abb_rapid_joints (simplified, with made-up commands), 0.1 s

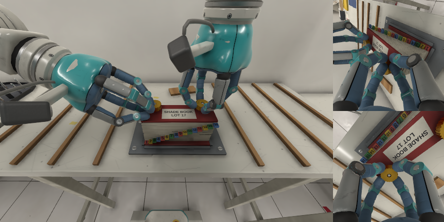R joints 79 36 -78 118 -98 85 -84, 330 -72 95, 0 0 -100, 100 4 0, 21, tips 0 -16 122, 17 0 123, 0 19 123, -17 0 122. L joints 50 56 -72 129 -105 29 -140, 311 38 97, 1 -83 -56, -83 31 -47, 8, tips 0 11 123, 11 0 123, 0 -11 123, -11 0 123. Torso joints 484. Base. Head 0 43. Camera 158 0 233, 73 0 -68, 0 -100 0
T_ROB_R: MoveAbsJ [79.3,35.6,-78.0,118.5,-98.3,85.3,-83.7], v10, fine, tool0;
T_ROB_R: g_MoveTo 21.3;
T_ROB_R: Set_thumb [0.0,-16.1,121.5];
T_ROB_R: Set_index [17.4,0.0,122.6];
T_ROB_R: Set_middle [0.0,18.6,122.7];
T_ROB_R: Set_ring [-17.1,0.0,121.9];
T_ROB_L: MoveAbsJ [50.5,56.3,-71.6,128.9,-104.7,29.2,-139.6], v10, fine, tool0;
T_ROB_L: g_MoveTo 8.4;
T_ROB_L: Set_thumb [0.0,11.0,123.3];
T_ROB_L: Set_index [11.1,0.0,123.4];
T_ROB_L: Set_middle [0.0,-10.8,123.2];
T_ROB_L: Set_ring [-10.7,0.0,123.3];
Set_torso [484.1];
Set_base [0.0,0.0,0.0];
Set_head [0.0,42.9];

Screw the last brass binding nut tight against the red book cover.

T_ROB_R: MoveAbsJ [77.9,35.2,-76.5,118.1,-99.0,86.8,-56.2], v60, fine, tool0;
T_ROB_R: g_MoveTo 6.4;
T_ROB_R: Set_thumb [0.0,-8.8,117.7];
T_ROB_R: Set_index [2.6,0.0,114.8];
T_ROB_R: Set_middle [0.0,3.1,115.1];
T_ROB_R: Set_ring [-4.4,0.0,115.5];
T_ROB_L: MoveAbsJ [50.4,55.9,-72.2,128.2,-104.5,30.0,-139.6], v80, fine, tool0;
T_ROB_L: g_MoveTo 0.0;
T_ROB_L: Set_thumb [0.0,11.2,123.4];
T_ROB_L: Set_index [10.9,0.0,123.4];
T_ROB_L: Set_middle [0.0,-0.9,118.9];
T_ROB_L: Set_ring [-15.8,0.0,125.6];
Set_base [0.2,0.0,0.0];
